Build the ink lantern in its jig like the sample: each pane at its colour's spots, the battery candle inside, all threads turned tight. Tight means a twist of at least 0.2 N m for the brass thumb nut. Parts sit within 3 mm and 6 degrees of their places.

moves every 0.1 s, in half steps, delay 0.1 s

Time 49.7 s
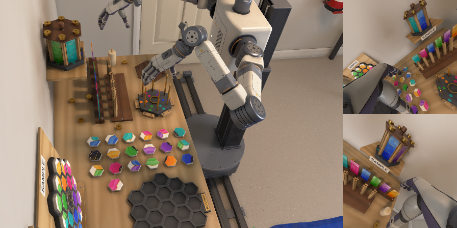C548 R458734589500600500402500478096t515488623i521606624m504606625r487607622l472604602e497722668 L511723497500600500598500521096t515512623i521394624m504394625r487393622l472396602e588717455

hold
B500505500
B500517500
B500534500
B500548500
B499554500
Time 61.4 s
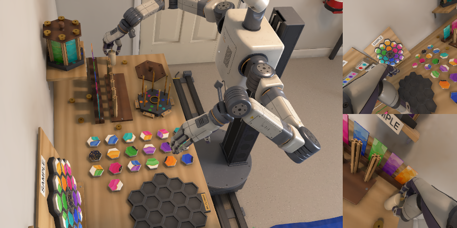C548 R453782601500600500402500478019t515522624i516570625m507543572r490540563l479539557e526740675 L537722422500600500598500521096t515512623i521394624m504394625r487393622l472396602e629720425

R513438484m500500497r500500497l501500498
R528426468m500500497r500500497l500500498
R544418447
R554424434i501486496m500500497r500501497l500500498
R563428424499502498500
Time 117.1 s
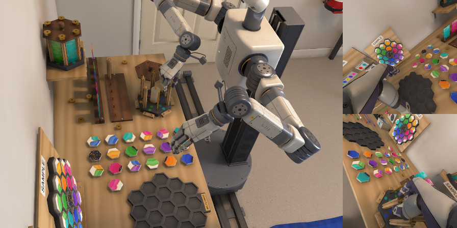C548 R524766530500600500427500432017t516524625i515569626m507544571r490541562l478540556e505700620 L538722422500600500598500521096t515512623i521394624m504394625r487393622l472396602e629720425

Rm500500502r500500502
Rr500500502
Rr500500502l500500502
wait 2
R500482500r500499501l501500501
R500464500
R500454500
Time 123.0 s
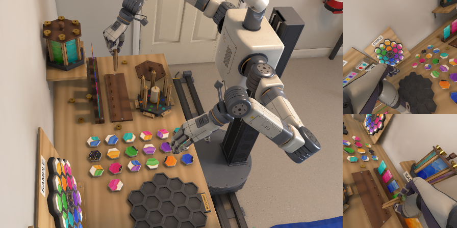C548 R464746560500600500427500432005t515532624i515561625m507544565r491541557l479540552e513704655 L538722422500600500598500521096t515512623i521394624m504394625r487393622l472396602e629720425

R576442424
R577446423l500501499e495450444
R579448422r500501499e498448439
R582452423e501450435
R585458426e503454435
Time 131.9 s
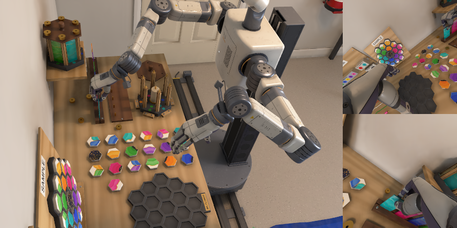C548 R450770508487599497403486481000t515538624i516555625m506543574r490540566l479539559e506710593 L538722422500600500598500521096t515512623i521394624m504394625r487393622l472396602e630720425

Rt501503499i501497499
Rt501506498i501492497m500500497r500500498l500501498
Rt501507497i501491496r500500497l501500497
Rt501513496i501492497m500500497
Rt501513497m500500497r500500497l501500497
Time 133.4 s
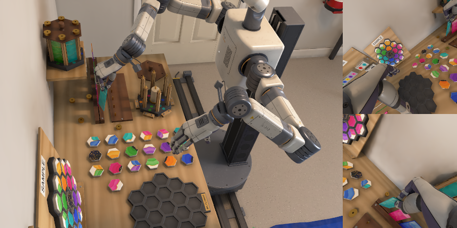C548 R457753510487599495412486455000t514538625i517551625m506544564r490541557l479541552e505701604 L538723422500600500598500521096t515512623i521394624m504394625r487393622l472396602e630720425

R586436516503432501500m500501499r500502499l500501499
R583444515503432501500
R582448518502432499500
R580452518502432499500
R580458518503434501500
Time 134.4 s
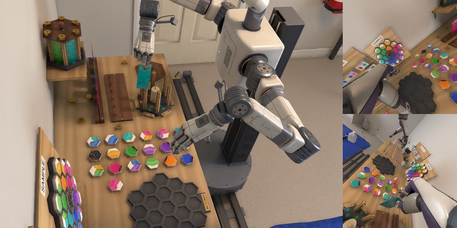C548 R499728519493599486507486401000t514538625i517551625m506545563r490543556l478542550e505702629 L538722422500600500598500521096t515512623i521394624m504394625r487393622l472396602e629720425

R587504531500436500500e493532498
R575512527500440500500e493530494
R559514520500448500500t503513496i501494498
R537518512500464500500
R515520505501480497500
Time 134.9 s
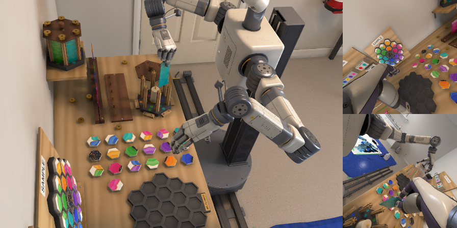C548 R518729526498599484555487418000t515538625i517551625m506545563r490543556l478542550e503709629 L538722422500600500598500521096t515512623i521394624m504394625r487393622l472396602e629720425

R503514501
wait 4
R500500500
hold
hold
R502500499503502503500
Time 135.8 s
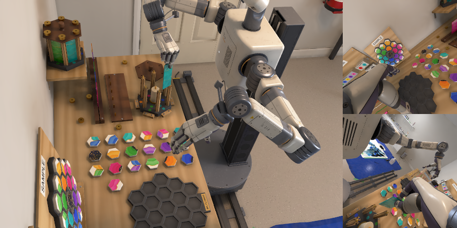C548 R520731527501599484562487423000t515538625i517551625m506545563r490543556l478542550e503712628 L538723422500600500598500521096t515512623i521394624m504394625r487393622l472396602e629720425

R503500497507506506500
R503498497508508510500
R503498497508508510500
R503498497509508507500
R503500497508508505500
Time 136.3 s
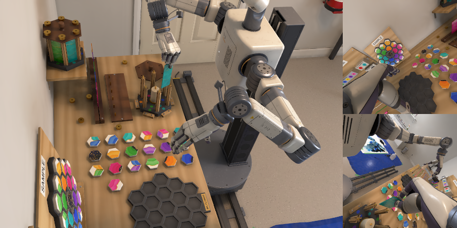C548 R521731526494599490559495419000t515538625i517551625m506545563r490543556l478542550e503708627 L538722422500600500598500521096t515512623i521394624m504394625r487393622l472396602e629720425

hold
R502500499501502504500
R500500500501500502500
hold
hold
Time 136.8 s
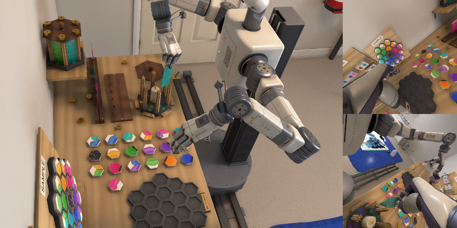C548 R521731526491599493556499417000t515539625i517551625m506545563r490543556l478542550e504705626 L538722422500600500598500521096t515512623i521394624m504394625r487393622l472396602e629720425

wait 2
R501502502
R501504502
R501508502
R500512500
R500516500
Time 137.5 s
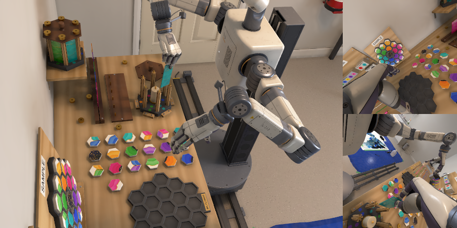C548 R521732526492599493556499417000t515539625i517551626m506545563r490543556l478542550e504706626 L538722422500600500598500521096t515512623i521394624m504394625r487393622l472396602e629720425

R500516500
R500512500
R500508500
R500506500
R500506500500498500500
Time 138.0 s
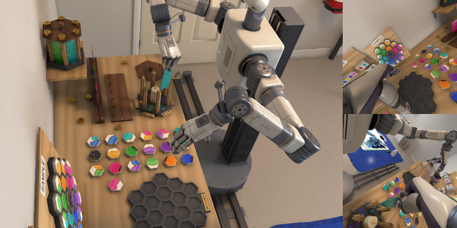C548 R521735526492599493556499417000t515539625i517552626m506545563r490543556l478542550e503708626 L538722422500600500598500521096t515512623i521394624m504394625r487393622l472396602e629720425

R503504501
R503502501
hold
hold
hold
hold
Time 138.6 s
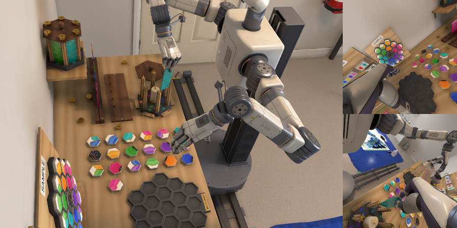C548 R521736526492599493557499418000t515539625i517552626m506545563r490543556l478542550e503708627 L538722422500600500598500521096t515512623i521394624m504394625r487393622l472396602e629720425

hold
R500502500
R502504499
R502506499
R500506500
Re501496502
hold
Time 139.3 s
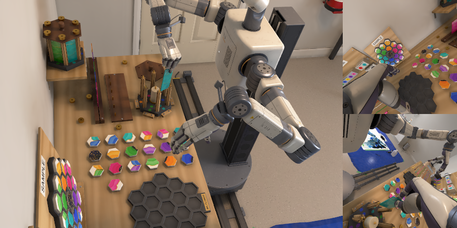C548 R521737526492599493557499418000t515539625i517552626m506545563r490543556l478542550e503709627 L538722422500600500598500521096t515512623i521394624m504394625r487393622l472396602e629720425

R500500500
hold
hold
R494508496504500494500
R488516492506500489500
R486526491508500488500
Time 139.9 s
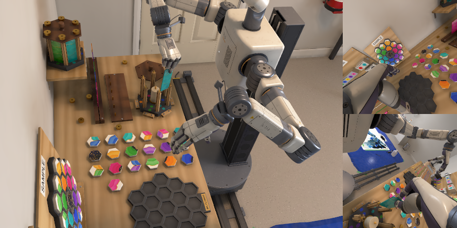C548 R521738526493600494557499418000t515539625i517552626m506545563r490543556l478542550e503708626 L538722422500600500598500521096t515512623i521394624m504394625r487393622l472396602e629720425

R488536492506500489500
R493554494
R497572499e496536501
R498580501e498534505
R500578500500500500500
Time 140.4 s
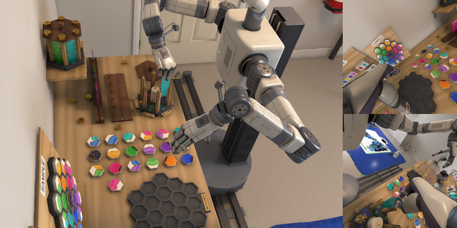C548 R519749525500600498557499418000t515539625i517552626m506545563r490543556l478542550e502715623 L538722422500600500598500521096t515512623i521394624m504394625r487393622l472396602e629720425

R500566500
R500554500
R501538502
R501526502t503510497i501495499
R500512500t501503499i500499500
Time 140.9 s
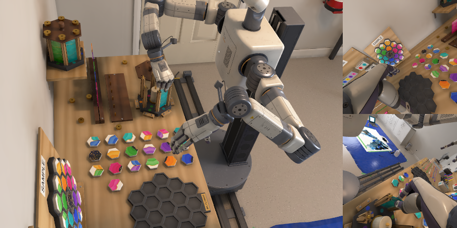C548 R519764525500600499557499418000t515539625i517552626m506545563r490543556l478542550e502723625 L538722422500600500598500521096t515512623i521394624m504394625r487393622l472396602e629720425

Rt500499500i500501500
Rt500496500i500502500
Rt500495500i499504500
R500500500t500491499i498510499m500499505r500498504l500499503
Rt500495500i499508500m500499504r500499504
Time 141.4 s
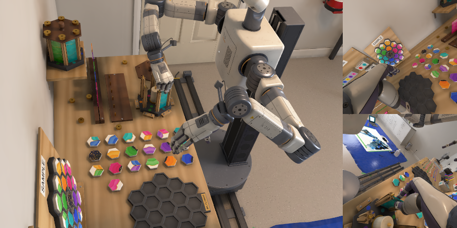C548 R519766525500600498557498418000t515536625i516554626m506545563r490543556l478542550e502724625 L538722422500600500598500521096t515512623i521394624m504394625r487393622l472396602e629720425

Rt500498500i499505500m500499508r500498507l501498506
Rt500501500i500501500m500500504l501499503
Rm500501504r500500504l500500502
Rm500500502r500500502l500500502
Rm500500502r500500502
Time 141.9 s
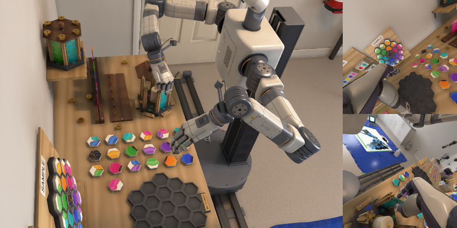C548 R519766525500600498557499418006t515532625i516562625m507544571r490541563l478540556e502724625 L538722422500600500598500521096t515512623i521394624m504394625r487393622l472396602e629720425

Rm500500502r500500502
Rr500500502l500500502
R500490500m500500502
R500472500r500499501
R500456500500502500500t500501500i500499500
R498452501500506500500l501499501e501468502
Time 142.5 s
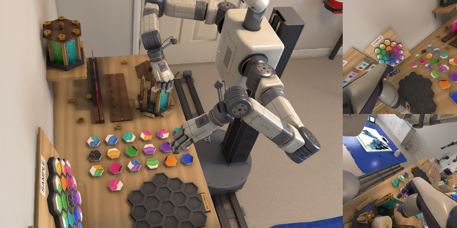C548 R519763525500600498557499418006t515532625i516562625m507544574r490540566l478540559e502723625 L538722422500600500598500521096t515512623i521394624m504394625r487393622l472396602e629720425

R485458499497522497500e503468518
R460466501492544497500
R435474504490564495500
R418480504486574497500
R412490504484576498500
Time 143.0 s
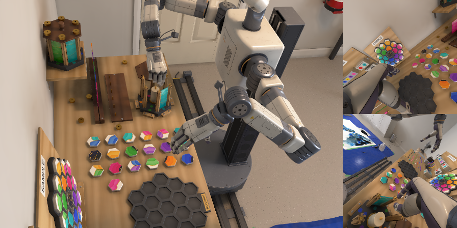C548 R512754525501600494533494406004t515533625i516561625m507544574r490540567l479539560e503717630 L538723422500600500598500521096t515512623i521394624m504394625r487393622l472396602e629720425

R411496502485576499500e511472541
R411502502485578501500
R413506502486578503500
R415512501487578505500
R412514500488580507500
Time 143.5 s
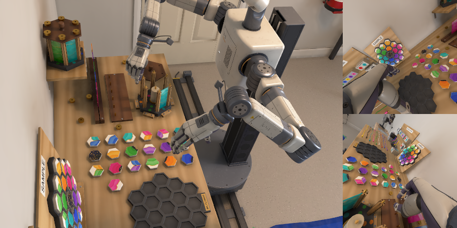C548 R488754525493598482463481409004t515533625i516561625m507544574r490540567l479539560e505711639 L538722422500600500598500521096t515512623i521394624m504394625r487393622l472396602e630720425

R408518499487580511500
R404524501490580513500
R399526500492578514500e487524439
R399530498494572513500e488522425
R405528498496562512500e492522428
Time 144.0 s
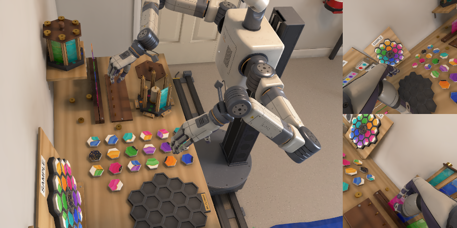C548 R464758525473595484418469453004t515533625i516561625m507544574r490540567l479539560e503715630 L538722422500600500598500521096t515512623i521394624m504394625r487393622l472396602e630720425

R418528499497548510500e494524436
R438520500498534507500e498516449
R458516501500520504500
R476508499501510502500
R489504500
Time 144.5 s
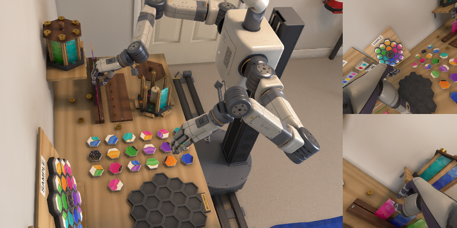C548 R447763525463593492409463481004t515533625i516561625m507544574r490540567l479539560e502720616 L538723422500600500598500521096t515512623i521394624m504394625r487393622l472396602e629721425

hold
hold
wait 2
R498510501502500493500
R496520501503500486500
R496526501504500481500
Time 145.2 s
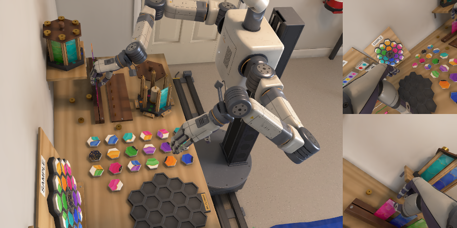C548 R446765525466594494408466482004t515533625i516561625m507544574r490540567l479539560e502720615 L538722422500600500598500521096t515512623i521394624m504394625r487393622l472396602e629721425

R496524501504500481500
R498520501502500484500
R498516501502500489500t500505500i500495500
R498510501502500493500
Rt500506500i501495500
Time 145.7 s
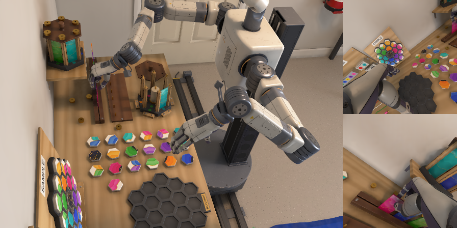C548 R446770526479598496404478481002t515535625i516559626m507544574r490540567l479539560e502722613 L538722422500600500598500521096t515512623i521394624m504394625r487393622l472396602e629721425

Rt500505500i501494500
Rt500505500i501495500
Rt500502499i500497499
Rt501506497i501494497m500499499r500501498l500501498
Rt501510496i501492496m500500497r500500497l501500497
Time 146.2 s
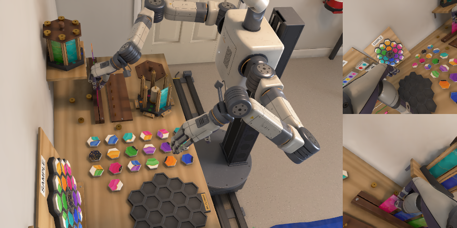C548 R446770526480598496404479481000t515539625i516554626m507544574r490540567l479539560e502722613 L538722422500600500598500521096t515512623i521394624m504394625r487393622l472396602e629721425

Rt501512496i501495497
Rt501511497i501497498m500500497r500500497l501500497
R500498500i501497498m500500497r500500497
R502488499i501497498m500500497r500500497l500500497
R504476499
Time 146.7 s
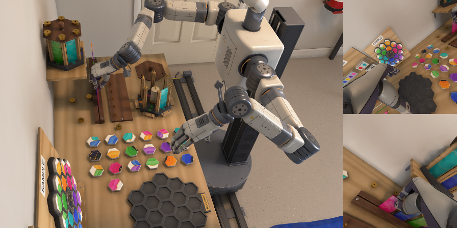C548 R446770526480598496404479481000t515537625i517551625m507544570r490540562l479539556e502722613 L538722422500600500598500521096t515512623i521394624m504394625r487393622l472396602e629721425

R504466500500502500500i500497498m500500497r500500497l500500498
R508460503500506500500e501472497
R523448508502516499500i500497498m500500497r500501497l500501498
R541434512502526499500
R564426516504536499500i501497498m500500497
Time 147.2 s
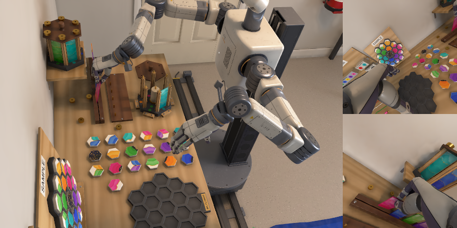C548 R449760527480598498403480488000t515538625i517551625m507544566r490540558l479540553e502717613 L537723422500600500598500521096t515512623i521394624m504394625r487393622l472396602e629721425

R575428522505542496500i501497498m500501498r499501499l500501499
R583430526505546496500e510448470
R584434528504548494500e514438471
R587436531504552494500t502511496i500497498m500500499r500501499l500501499e524416467
R589440530504554494500e534404465
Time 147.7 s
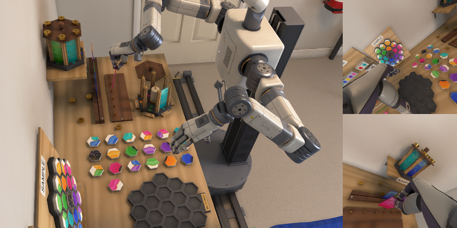C548 R468743533484598507404482523000t515538625i517551625m507545563r490541557l478541551e504705608 L538722422500600500598500521096t515512623i521394624m504394625r487393622l472396602e629720425

R589442530504554494500e541402467
R591450529503554492500i500497498r500502499e550400468
R587462526503550492500e558402471
R580474523502546493500e556414474
R565484518502540495500e549436477
